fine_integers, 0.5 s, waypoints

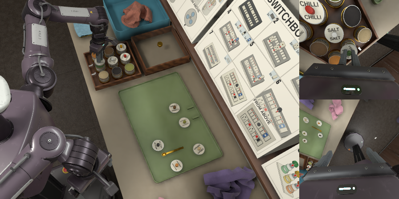R 334 -80 491, 0 0 -100, -48 -88 0, 110. L 143 632 89, -7 -20 -98, -29 -93 21, 13. Base. Camera 503 -262 1327, -5 48 -87, 99 12 1
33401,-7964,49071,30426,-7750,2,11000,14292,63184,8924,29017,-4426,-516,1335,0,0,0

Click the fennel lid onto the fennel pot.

33425,-7985,49066,30429,-7753,0,11000,14132,62178,7133,30582,-4666,-185,40,3,-3,1
